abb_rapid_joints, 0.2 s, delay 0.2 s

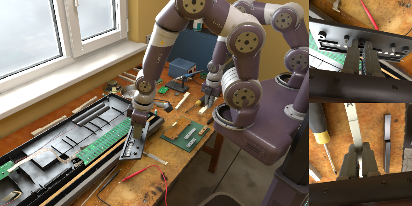R joints -14 36 44 92 2 8 -92, 379 -111 812, 0 0 -100, -97 -24 0, 12. L joints 44 10 36 116 2 10 -2, 285 407 948, 10 9 -99, -69 72 0, 11. Torso joints 754. Base. Camera -272 793 1553, 63 -52 -57, -62 -79 4
T_ROB_R: MoveAbsJ [-13.5,36.2,43.6,92.5,1.8,7.7,-92.4], vmax, fine, tool0;
T_ROB_R: g_MoveTo 12.1;
T_ROB_L: MoveAbsJ [44.4,10.2,36.3,116.1,1.6,9.7,-1.9], vmax, fine, tool0;
T_ROB_L: g_MoveTo 11.3;
Set_torso [753.8];
Set_base [0.0,0.0,0.0];

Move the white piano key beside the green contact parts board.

T_ROB_R: MoveAbsJ [-20.7,39.4,37.5,85.8,0.5,17.4,-84.1], vmax, fine, tool0;
T_ROB_R: g_MoveTo 0.0;
T_ROB_L: MoveAbsJ [44.3,10.1,36.3,116.1,1.4,9.7,-1.7], vmax, fine, tool0;
T_ROB_L: g_MoveTo 0.4;
Set_base [0.0,-0.1,0.0];
